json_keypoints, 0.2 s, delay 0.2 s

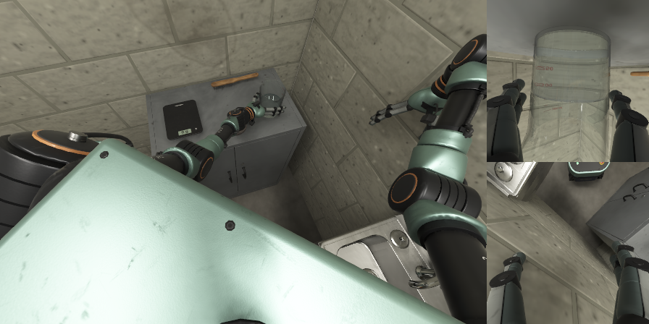R 657 -238 1162, 0 0 -100, 0 100 0, 126, tips 0 -75 146, 12 74 147, -12 74 147. L 747 221 974, 93 -27 -26, 28 96 0, 126, tips 0 74 146, 12 -73 147, -12 -73 147. Camera 111 29 1641, 39 21 -90, 47 -88 0
{"right": {"points": [656.7, -237.8, 1282.4, 656.5, -311.0, 1162.5, 656.6, -164.9, 1162.3], "thumb": [0.0, -74.9, 145.6], "index": [11.5, 73.6, 146.7], "middle": [-11.5, 73.6, 146.7]}, "left": {"points": [635.8, 253.3, 1005.5, 767.5, 291.1, 974.5, 726.7, 150.8, 974.5], "thumb": [0.0, 73.6, 145.8], "index": [11.5, -72.8, 147.1], "middle": [-11.5, -73.3, 147.0]}}

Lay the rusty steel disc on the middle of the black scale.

{"right": {"points": [657.0, -237.6, 1282.1, 656.9, -310.7, 1162.1, 656.9, -164.6, 1162.0]}, "left": {"points": [608.7, 261.1, 1012.6, 740.4, 298.9, 981.7, 699.7, 158.6, 981.6], "thumb": [0.0, 75.0, 145.1], "index": [11.5, -73.5, 146.5], "middle": [-11.5, -74.3, 147.0]}}
